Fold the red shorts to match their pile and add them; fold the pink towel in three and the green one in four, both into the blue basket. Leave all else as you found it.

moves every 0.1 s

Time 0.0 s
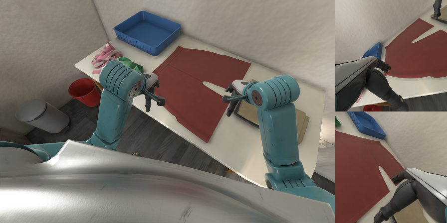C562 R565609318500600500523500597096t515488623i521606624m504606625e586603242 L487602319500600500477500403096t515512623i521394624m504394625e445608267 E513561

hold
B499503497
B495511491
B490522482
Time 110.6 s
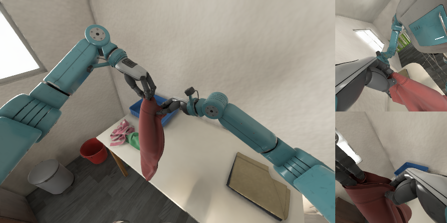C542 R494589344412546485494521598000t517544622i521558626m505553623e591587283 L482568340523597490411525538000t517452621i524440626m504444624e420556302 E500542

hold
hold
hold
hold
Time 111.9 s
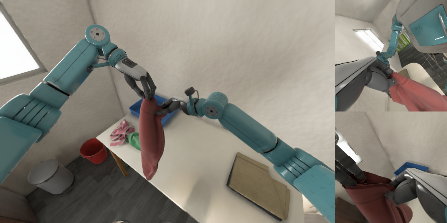C542 R494589344412546485494521598000t517544622i521558626m505553623e591587283 L482568340523597490411525538000t517452621i524440626m504444624e420556302 E500542

hold
hold
hold
hold
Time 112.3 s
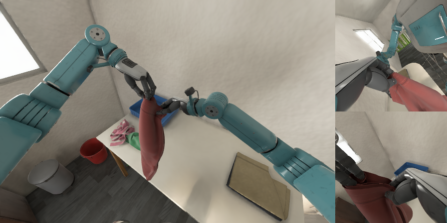C542 R494589344412546485494521598000t517544622i521558626m505553623e591587283 L482568340523597490411525538000t517452621i524440626m504444624e420556302 E500542

hold
hold
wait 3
R505497500503500496500 L499500500500493499500e488503495
R510493500506499492500 L497500501500485498500
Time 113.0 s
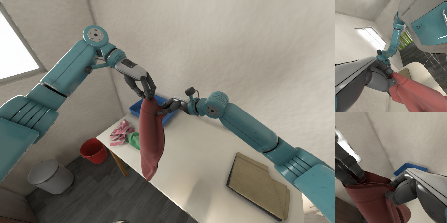C542 R495589344414549486495518598000t517544622i521558626m505553623e592587283 L482568341525597492409526532000t517452621i524440626m504444624e418556301 E500542

R512490500508499490500 L496501501500482498500
R512491500508499489500 L497500501500482498500
R511491500508499489500 L498500501500482498500
R511491501508499490500 L499501501500482498500
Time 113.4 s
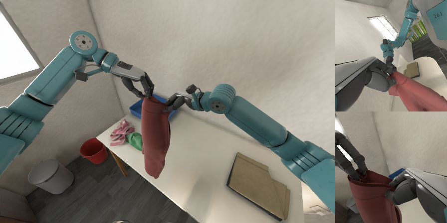C542 R500585344423563492495507600000t518544622i521558626m505553623e595582285 L481568342528596499404528507000t517452621i524440626m504443624e409561296 E500542

R511491501508498490500 L499501501500482498500
R510492501508498489500 L499501501500481498500
R510492500508499489500 L499501501500481498500
R509493500508499490500 L499501501500482498500m501512494e483502488
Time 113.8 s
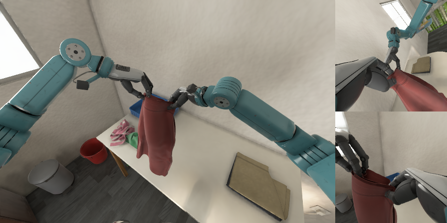C542 R505583345434575499494496600000t518544622i521558626m505553623e597577287 L481569342530595507407531481000t517452621i524440626m504443625e402564291 E500542

R509492500508499490500 L500501500500482498500
R508492501507499490500e504486505 L501501500500482498500
R508493501507499490500 L501501501500483498500
R508494501507499490500 L501502501500484498500
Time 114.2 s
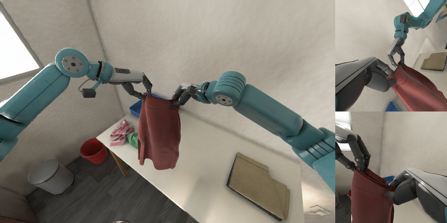C542 R509580345446584506491487599000t518544622i521558626m505553623e599572289 L481570343530594515416533458000t516452621i524440626m503443625e397564287 E500542

R508493501507499491500 L501502501500484499500
R507493500507499491500 L502501501500484499500
R507494501507499491500 L503501502500485498500
R506494501507499491500 L503502502500485498500
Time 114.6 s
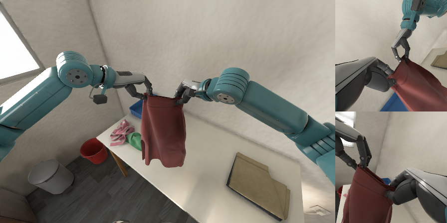C542 R513578346457589514487478597000t518544622i521558626m505553623e600569290 L482571344528594521428535440000t516452621i524440626m503443625e395565286 E500542

R506494501507499491500 L503502502500484499500
R506494500507499491500 L504501503500484499500
R507495501506499491500 L505502503500484498500
R507494501506499491500 L504502503500484498500
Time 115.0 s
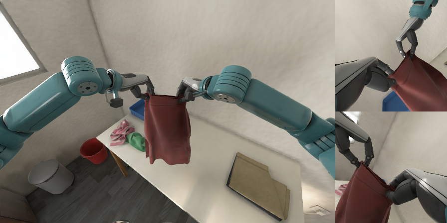C542 R515575347468592522482471594000t518544622i521558626m505553623e600565291 L484572345524593527445536425000t516452621i524441626m503442625e398567287 E500542

R506495501507499491500 L504502503500484499500
R505495500507499491500 L505502503500485499500
R505495501507499491500 L506502503500485499500
R504496501506499491500 L505502503500485499500
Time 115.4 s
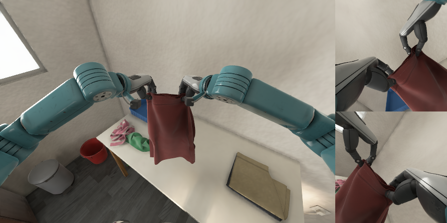C542 R518574347480593531477464590000t518544622i521558626m505553623e600563292 L486573347519593532464537414000t516452621i524441626m503442625e404569290 E500542

R503497501504500494500 L503501502501490500500
hold
L499500500500500500500
hold
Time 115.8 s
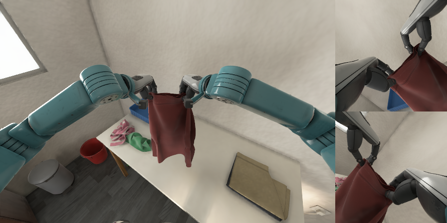C542 R518573348483593534475463590000t518544622i521558626m505553623e600562292 L486573348518593533469538413000t516452621i524441626m503442625e407570291 E500542

hold
hold
hold
hold
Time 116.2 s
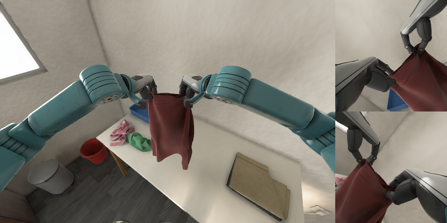C542 R518573348483593534475463590000t518544622i521558626m505553623e600562292 L486573348518593533469538413000t516452621i524441626m503442625e407570291 E500542

hold
hold
hold
hold
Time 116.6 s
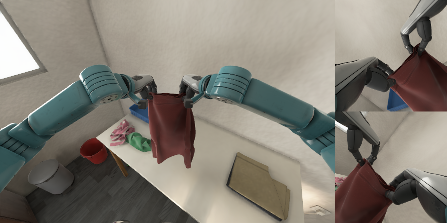C542 R518573348483593534475463590000t518544622i521558626m505553623e600562292 L486573348518593533469538413000t516452621i524441626m503442625e407570291 E500542

hold
hold
hold
hold
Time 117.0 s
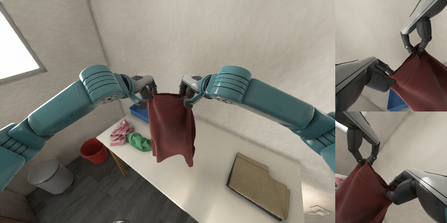C542 R518573348483593534475463590000t518544622i521558626m505553623e600562292 L486573348518593533469538413000t516452621i524441626m503442625e407570291 E500542

hold
hold
hold
hold
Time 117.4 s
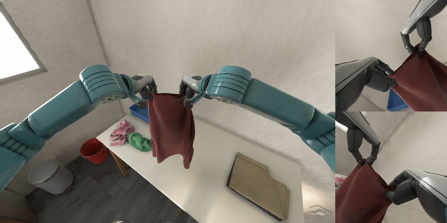C542 R518573348483593534475463590000t518544622i521558626m505553623e600562292 L486573348518593533469538413000t516452621i524441626m503442625e407570291 E500542

hold
hold
hold
hold
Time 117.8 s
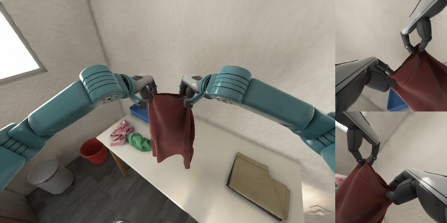C542 R518573348483593534475463590000t518544622i521558626m505553623e600562292 L486573348518593533469538413000t516452621i524441626m503442625e407570291 E500542

hold
hold
hold
hold
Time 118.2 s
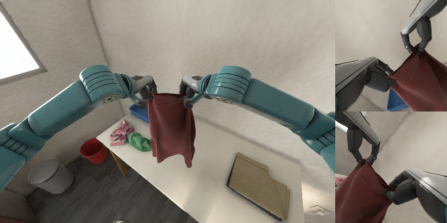C542 R518573348483593534475463590000t518544622i521558626m505553623e600562292 L486573348518593533469538413000t516452621i524441626m503442625e407570291 E500542

hold
hold
hold
hold
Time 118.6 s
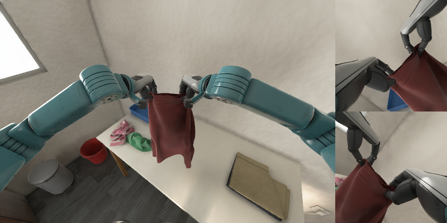C542 R518573348483593534475463590000t518544622i521558626m505553623e600562292 L486573348518593533469538413000t516452621i524441626m503442625e407570291 E500542

hold
hold
hold
hold
hold
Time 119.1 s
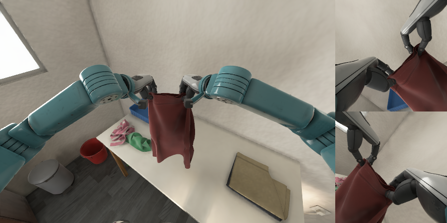C542 R518573348483593534475463590000t518544622i521558626m505553623e600562292 L486573348518593533469538413000t516452621i524441626m503442625e407570291 E500542

hold
hold
hold
hold
hold
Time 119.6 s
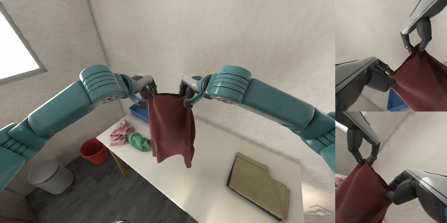C542 R518573348483593534475463590000t518544622i521558626m505553623e600562292 L486573348518593533469538413000t516452621i524441626m503442625e407570291 E500542

R501500502498503503500 L499499502498496498500
R501501505496507506500 L498498505496493495500
R502501506495509507500 L498498507495491493500
R502501506496509507500 L497499507495491493500
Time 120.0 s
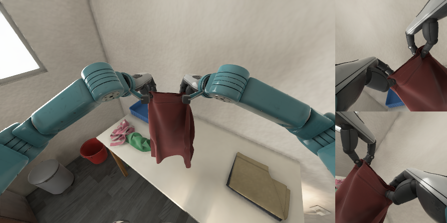C542 R518573349480593531485466593000t518544622i521558626m505553624e598563293 L486572349521593531479535409000t515452621i524441626m503442625e409571292 E500542

R502501507496509507500 L497498506495491493500
R502501507495509507500 L497498506495491493500e504499503
R502501506495509507500e495499503 L498498507495491493500i495526487
R503502506495510507500 L497498507495490494500
